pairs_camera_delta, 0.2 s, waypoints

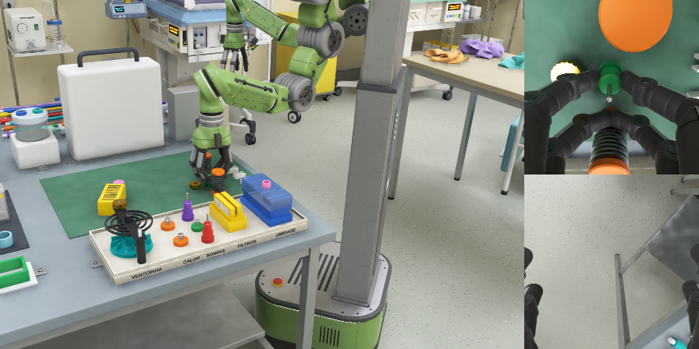R -102 -378 2037, -3 90 43, -33 39 -86, 126, tips 18 -74 147, 18 74 147, -18 74 147, -18 -74 147. L -130 8 1422, -3 90 43, 89 -17 42, 12, tips 18 12 146, 18 -15 146, -18 -5 143, -18 5 143. Base. Camera 650, 3 -90 -43

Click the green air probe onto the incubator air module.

R: position x=+1 y=+1 z=+0 rotation rx=+0.1 ry=-0.5 rz=+0.0 | L: position x=+0 y=-5 z=-3 rotation rx=-0.1 ry=+0.3 rz=-0.1 grip=-12 thumb thumb_x=+0 thumb_y=-21 thumb_z=-11 index index_x=+0 index_y=+32 index_z=-18 middle middle_x=+0 middle_y=+21 middle_z=-13 ring ring_x=+0 ring_y=-21 ring_z=-13 | base forward=+0 left=+1 turn_left=+0.0
